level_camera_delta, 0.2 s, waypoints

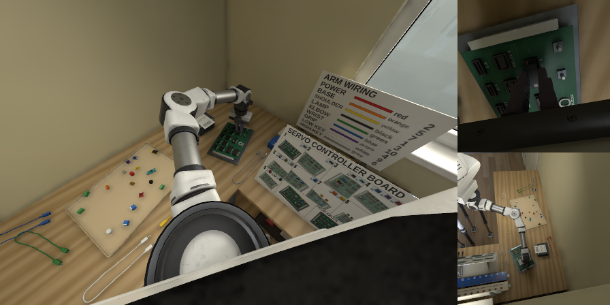R 60 632 608, 0 100 0, 91 0 -42, 13. Base. Head -15 55. Camera 688, 0 82 57, 100 0 0

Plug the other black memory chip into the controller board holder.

R500506499500500500487
